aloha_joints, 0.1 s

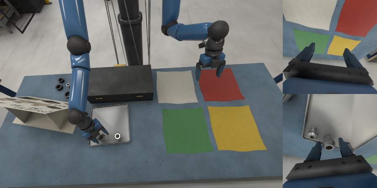R joints 5 34 40 16 -61 -51, 669 -214 43, 26 22 -94, -64 77 0, 57. L joints 26 1 124 2 -104 -25, 445 382 228, 32 11 -94, -2 99 11, 94. Torso joints 837. Base. Camera 806 29 788, -46 0 -89, 8 100 -4
[0.449, 0.014, 2.156, 0.038, -1.821, -0.432, 1.00, 0.089, 0.601, 0.700, 0.278, -1.064, -0.892, 0.61, 0.837, 0.000, 0.000, 0.000]

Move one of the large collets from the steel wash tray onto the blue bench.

[0.448, 0.015, 2.155, 0.038, -1.821, -0.432, 1.00, 0.088, 0.605, 0.691, 0.278, -1.060, -0.892, 0.18, 0.837, 0.000, 0.000, 0.000]
